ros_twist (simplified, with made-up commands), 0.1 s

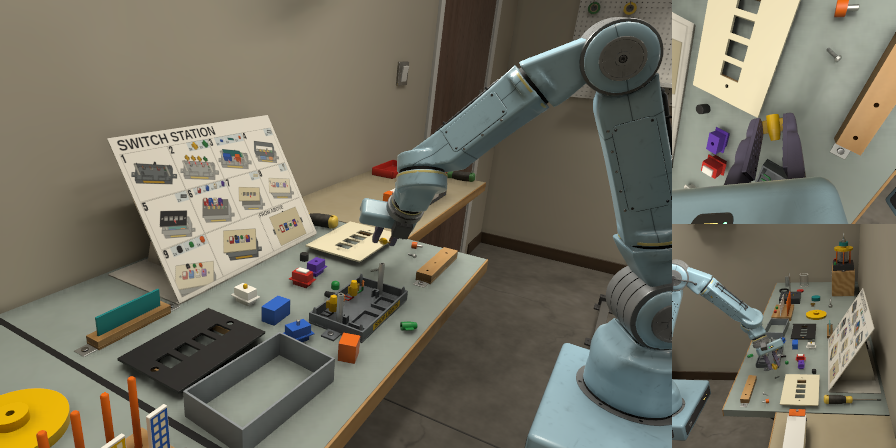R 520 49 69, 41 -35 -85, -81 -57 -16, 23. Camera 125 903 437, 49 -80 -34, -84 -54 5

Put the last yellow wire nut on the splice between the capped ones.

twist: {linear: {x: -0.018, y: 0.143, z: 0.017}, angular: {x: 0.97, y: 0.31, z: -0.19}}
gripper: {position: 0.000}
